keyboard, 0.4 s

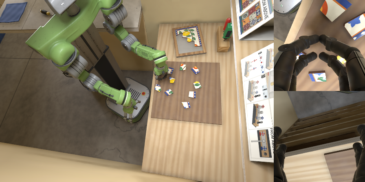R -225 1078 318, 0 100 0, 38 0 93, 126, tips 18 -74 147, 18 74 147, -18 74 147, -18 -74 147. L -22 1114 577, -1 100 2, 93 0 36, 0, tips 18 6 147, 18 -7 148, -18 -11 146, -18 7 147. Base. Camera 2050, -17 91 39, 98 18 0

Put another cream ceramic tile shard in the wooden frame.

L> a12 s20 e4 z22 thumb 0 16 0 index 0 -17 0 middle 0 -12 0 ring 0 16 -1
